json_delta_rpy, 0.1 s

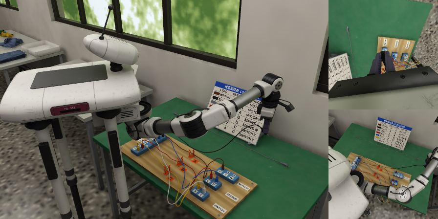R 769 -234 380, 2 0 -100, -65 -76 -1, 12. Base. Camera 116 -1170 1080, 18 86 -48, 97 -23 -5

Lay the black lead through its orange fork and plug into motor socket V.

{"arm": {"position": {"x": 0.4, "y": -0.2, "z": -8.3}, "grip": 0.00}}
